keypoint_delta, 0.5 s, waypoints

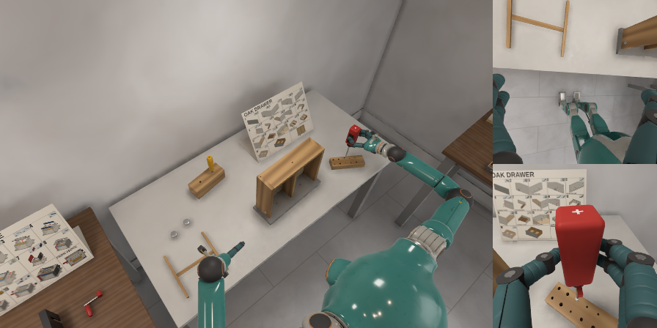R 514 1182 1050, -58 32 75, 79 -3 62, 35, tips 0 -23 143, 12 29 147, -12 29 148. L -98 1081 379, 5 92 40, 73 -31 61, 126, tips 0 92 135, 12 -90 136, -12 -91 136. Base. Camera 1403, -1 80 60, 100 2 0

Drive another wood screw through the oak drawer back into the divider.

R496509501511500508487501490t500540475i500462484m500462484 L500500500500500499500500500t500500500i500500500m500500500
